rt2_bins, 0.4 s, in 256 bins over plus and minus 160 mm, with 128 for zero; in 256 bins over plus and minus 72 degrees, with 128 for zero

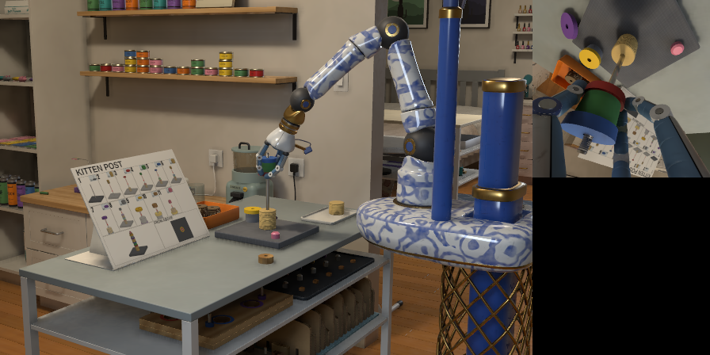R 504 149 208, 43 12 -89, -27 96 0, 39, tips 0 -60 149, 9 6 147, -10 6 148. Base. Camera -749 2000 620, 55 -81 -19, -83 -56 0

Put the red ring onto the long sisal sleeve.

0 128 128 73 128 128 128 211 128 128 128 128 128 128 128 128 128 128 128 128
